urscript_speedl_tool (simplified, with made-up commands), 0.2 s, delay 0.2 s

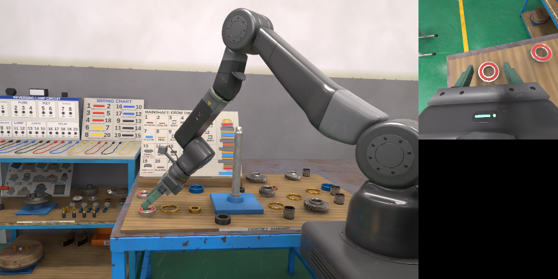R -181 347 921, -71 70 1, 2 0 100, 69. Base. Camera 403, 1 16 99, 100 -3 0

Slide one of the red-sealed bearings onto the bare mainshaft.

speedl(in_tool([-0.020, -0.004, 0.024, 0.00, 0.00, 0.00]), a=5)
rq_move(94)
set_base([0.000, 0.000, 0.00])
